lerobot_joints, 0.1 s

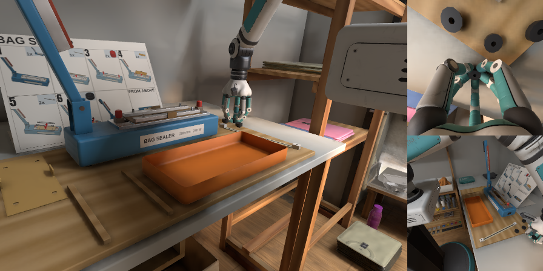R joints 17 61 76 0 43 0, 663 -185 15, -1 0 -100, 96 -29 -1, 19, tips 0 -19 146, 18 -6 146, 10 14 146, -10 13 146, -17 -6 146. Torso joints 785. Base. Camera 33 494 264, 72 -61 -33, -63 -78 6
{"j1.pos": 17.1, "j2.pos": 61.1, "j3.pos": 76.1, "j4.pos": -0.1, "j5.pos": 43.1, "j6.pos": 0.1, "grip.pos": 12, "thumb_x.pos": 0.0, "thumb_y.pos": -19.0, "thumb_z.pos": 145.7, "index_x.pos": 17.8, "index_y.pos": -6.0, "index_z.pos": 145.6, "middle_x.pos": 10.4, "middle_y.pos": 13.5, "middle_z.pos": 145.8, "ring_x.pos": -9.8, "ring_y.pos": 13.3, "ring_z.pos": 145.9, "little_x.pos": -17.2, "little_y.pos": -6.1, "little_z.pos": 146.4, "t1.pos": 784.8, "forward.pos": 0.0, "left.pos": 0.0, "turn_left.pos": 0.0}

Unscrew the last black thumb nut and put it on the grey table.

{"j1.pos": 17.0, "j2.pos": 61.1, "j3.pos": 76.3, "j4.pos": -0.1, "j5.pos": 43.0, "j6.pos": -0.1, "grip.pos": 12, "thumb_x.pos": 0.0, "thumb_y.pos": -20.0, "thumb_z.pos": 145.7, "index_x.pos": 18.8, "index_y.pos": -6.0, "index_z.pos": 145.6, "middle_x.pos": 10.0, "middle_y.pos": 14.2, "middle_z.pos": 145.6, "ring_x.pos": -10.7, "ring_y.pos": 12.9, "ring_z.pos": 145.5, "little_x.pos": -17.9, "little_y.pos": -6.1, "little_z.pos": 146.2, "t1.pos": 784.7, "forward.pos": 0.0, "left.pos": 0.1, "turn_left.pos": 0.0}
